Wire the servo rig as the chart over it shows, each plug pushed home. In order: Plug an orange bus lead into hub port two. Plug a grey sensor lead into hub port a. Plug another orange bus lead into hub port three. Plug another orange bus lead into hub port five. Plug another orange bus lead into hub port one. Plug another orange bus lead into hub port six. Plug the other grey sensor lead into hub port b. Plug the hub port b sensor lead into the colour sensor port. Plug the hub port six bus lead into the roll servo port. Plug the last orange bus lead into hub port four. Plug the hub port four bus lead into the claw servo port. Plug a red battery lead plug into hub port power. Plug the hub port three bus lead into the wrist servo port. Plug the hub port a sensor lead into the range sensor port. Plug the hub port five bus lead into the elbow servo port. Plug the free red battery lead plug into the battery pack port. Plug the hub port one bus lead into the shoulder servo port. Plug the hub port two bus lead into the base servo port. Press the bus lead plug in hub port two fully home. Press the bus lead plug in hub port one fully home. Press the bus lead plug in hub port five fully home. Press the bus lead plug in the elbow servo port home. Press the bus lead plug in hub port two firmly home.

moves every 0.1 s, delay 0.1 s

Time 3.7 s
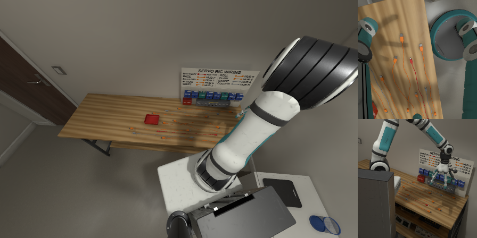C555 R616656355500600500405500468158t500410647i585472647m553573647r447573647l415472647e557534296

hold
R500502499
R500508499e500509500
R499514500e499516499
R499515500e499517499
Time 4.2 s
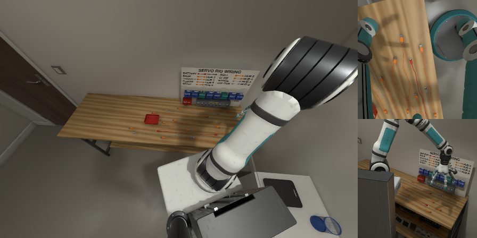C555 R616656355500600500405500468158t500410647i585472647m553573647r447573647l415472647e557533297

R500508500e500510500
hold
hold
R499500499
hold
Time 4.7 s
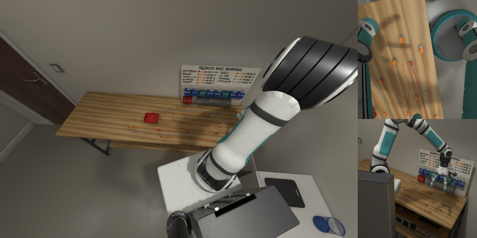C555 R616656355500600500405500468158t500410647i585472647m553573647r447573647l415472647e557534296

hold
B501500495
B502501483
B504501467
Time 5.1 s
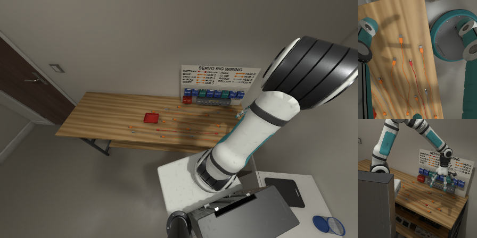C555 R616656355500600500405500468158t500410647i585472647m553573647r447573647l415472647e557534297

B505501452
B507502441
B508502433
B508502430
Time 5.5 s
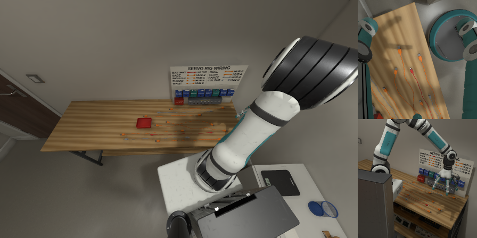C555 R616656355500600500405500468158t500410647i585472647m553573647r447573647l415472647e557534297

B508502431
B507502437
B506501448
B504501462
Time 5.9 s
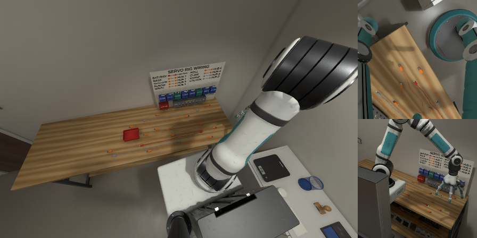C555 R616656355500600500405500468158t500410647i585472647m553573647r447573647l415472647e557534296

B503501477
hold
hold
hold
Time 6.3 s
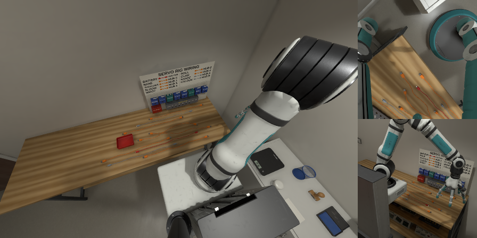C555 R616656355500600500405500468158t500410647i585472647m553573647r447573647l415472647e557534296

hold
hold
R501500499
R502501498500501499500
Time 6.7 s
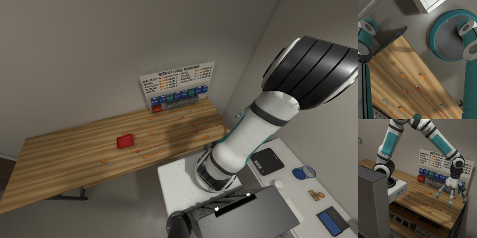C555 R616656355500600500405500468158t500410647i585472647m553573647r447573647l415472647e557534296

R504502496499503498500
R506503495499504497500
R509504494499504496500
R511505493499505495500
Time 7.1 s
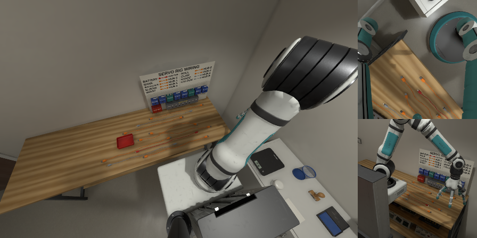C555 R618657353503600499404503472158t500410647i585472647m553573647r447573647l415472647e558534297

R513505491498506494500
R514506491499507493500
R515507491499507492500
R516507490499508492500
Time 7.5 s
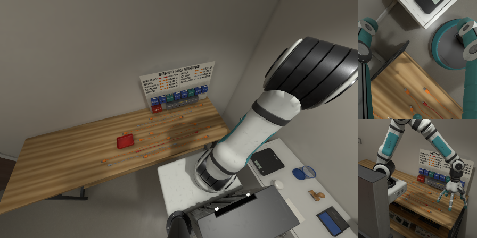C555 R624660350512599496402511481158t500410647i585472647m553573647r447573647l415472647e559534297

R517507490500508491500
R518507491501508490500
R518507491502509490500
R518508491503509491500
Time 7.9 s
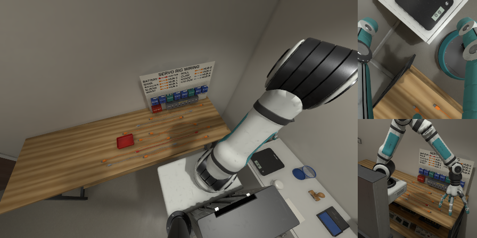C555 R632663346524597494403524493158t500410647i585472647m553573647r447573647l415472647e560535298

R518508493504508491500
R517508494505508491500
R515508495506508491500
R513509497507507492500
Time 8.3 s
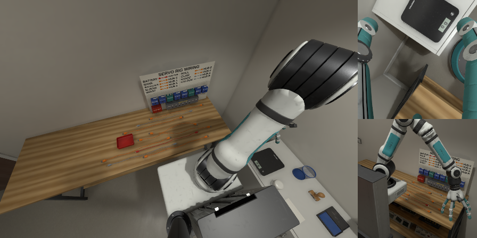C555 R640667343536593497407536507158t500410647i585472647m553573647r447573647l415472647e563536298

R510509499509506493500
R508510500510506495500
R505510501510506497500
R502511503511506498500
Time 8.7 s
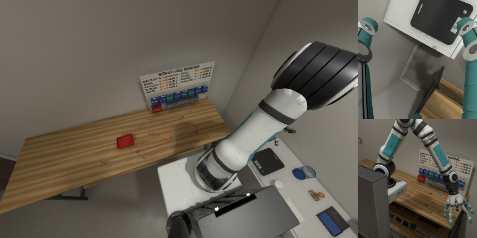C555 R645671343544590505412542521158t500410647i585472647m553573647r447573647l415472647e566537299

R498513504512505500500
R494513505513505502500
R491513507513505504500
R489513510514506507500
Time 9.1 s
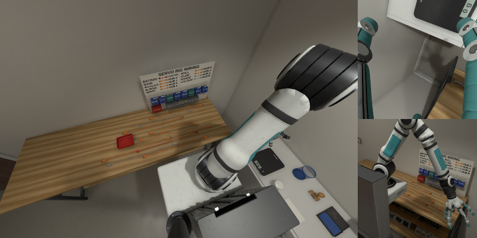C555 R644677346543588517413536534158t500410647i586472647m553573647r447573647l415472647e569539300

R487512513514506509500
R486511515515507510500
R484510517515507512500
R482509518514508515500
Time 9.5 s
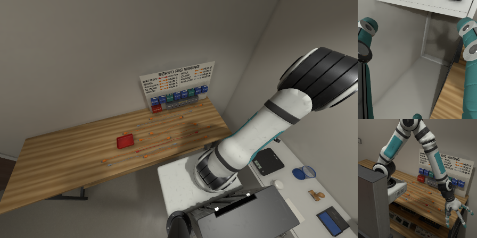C555 R638682352534588532414515549158t500410647i586472647m553573647r447573647l415472647e572540301

R481508517513508516500
R479507516512507517500
R477506516511506518500
R474507515510505520500
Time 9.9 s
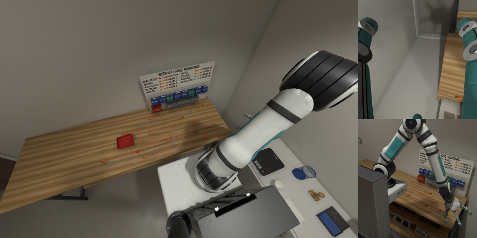C555 R629686360517587546420486558158t500410647i586472647m553573647r447573647l415472647e576543302

R469507515509502522500
R464506515507497522500
R462504513506493521500
R462503509505490519500
